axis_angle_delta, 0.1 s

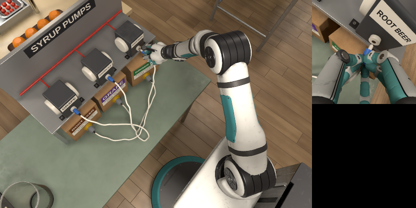R 691 -281 276, 68 2 -73, -19 -96 -21, 9, tips 0 -12 144, 11 -4 144, 6 9 143, -6 12 145, -12 -6 145. Base. Camera 245 256 1321, 21 -31 -93, -77 -64 4

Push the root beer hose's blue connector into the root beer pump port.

position: 1.0 0.0 0.0; rotation: -0.30 -0.12 -0.95 0.1; gripper: 0.0; thumb: 0.0 0.1 -0.1; index: -0.4 0.1 -0.2; middle: -0.1 -0.2 -0.1; ring: 0.1 -0.5 -0.2; little: 0.4 0.3 -0.2
